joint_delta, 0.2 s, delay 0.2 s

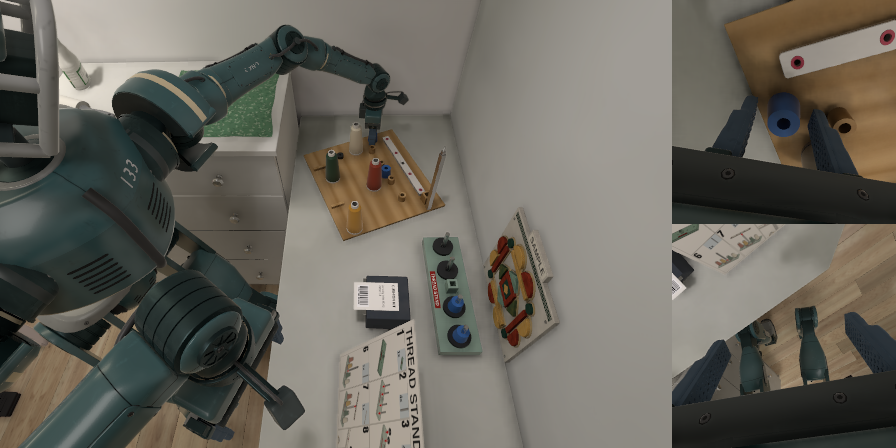R joints 112 32 -87 105 -68 99 -105, 399 -99 374, 0 0 -100, 0 -100 0, 110. L joints 73 82 -123 44 129 -55 -34, 256 738 28, 0 0 -100, 27 -96 0, 50. Torso joints 279. Base. Camera 553 -143 858, -26 51 -82, 91 41 -4

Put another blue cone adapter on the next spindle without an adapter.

L487493500492515506493500 B500500500
